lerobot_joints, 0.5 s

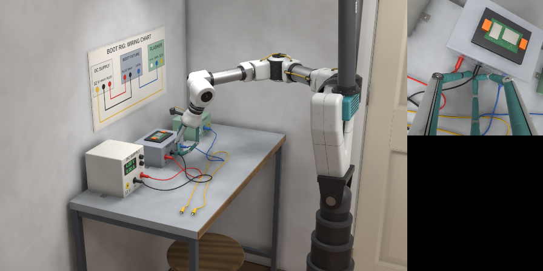R joints 94 40 -94 90 -109 71 -32, 673 -129 45, 38 1 -92, -6 -100 -4, 10, tips 0 -14 199, 1 8 197, -11 7 198. Torso joints 303. Base. Camera -356 1669 914, 42 -83 -36, -89 -45 -1
{"j1.pos": 93.6, "j2.pos": 39.5, "j3.pos": -93.9, "j4.pos": 90.3, "j5.pos": -108.6, "j6.pos": 71.3, "j7.pos": -31.6, "grip.pos": 6, "thumb_x.pos": 0.0, "thumb_y.pos": -13.6, "thumb_z.pos": 198.6, "index_x.pos": 1.4, "index_y.pos": 8.1, "index_z.pos": 196.6, "middle_x.pos": -10.7, "middle_y.pos": 6.9, "middle_z.pos": 198.1, "t1.pos": 302.8, "forward.pos": 0.0, "left.pos": 0.0, "turn_left.pos": 0.0}

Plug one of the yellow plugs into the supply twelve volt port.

{"j1.pos": 93.7, "j2.pos": 39.8, "j3.pos": -93.9, "j4.pos": 91.0, "j5.pos": -108.6, "j6.pos": 71.5, "j7.pos": -31.3, "grip.pos": 16, "thumb_x.pos": 0.0, "thumb_y.pos": -19.7, "thumb_z.pos": 198.6, "index_x.pos": 17.1, "index_y.pos": 10.8, "index_z.pos": 199.1, "middle_x.pos": -17.1, "middle_y.pos": 9.8, "middle_z.pos": 198.6, "t1.pos": 302.8, "forward.pos": -0.1, "left.pos": -0.1, "turn_left.pos": 0.0}
